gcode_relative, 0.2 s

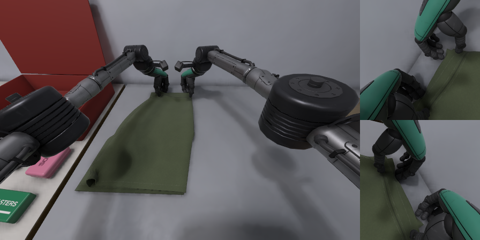R 776 -40 15, -6 -4 -100, 88 47 -7, 27, tips 15 25 124, 21 66 124, 4 67 125, -13 69 121, -28 71 109. L 777 88 17, -6 3 -100, -86 51 7, 26, tips 15 -28 124, 21 -69 126, 4 -68 126, -13 -69 122, -28 -70 109. Base. Head 0 27. Camera 225 0 381, 71 0 -71, 0 -100 0

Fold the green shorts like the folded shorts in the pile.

T1 G91 G1 X0.0 Y0.0 Z0.0 A0.0 B0.0 C0.0 S30.5
T1 M100 (thumb) 0.0 5.2 0.1
T1 M100 (index) 0.0 -2.7 -0.4
T1 M100 (ring) 0.0 -4.1 0.0
T1 M100 (little) -0.1 -4.2 0.0
T2 G91 G1 X0.0 Y0.0 Z0.0 A0.0 B0.0 C0.0 S27.4
T2 M100 (thumb) 0.6 -8.7 -0.3
T2 M100 (index) 0.0 4.5 -1.3
T2 M100 (middle) 0.0 2.2 -1.1
T2 M100 (ring) 0.0 6.1 0.0
T2 M100 (little) 0.0 4.5 0.0
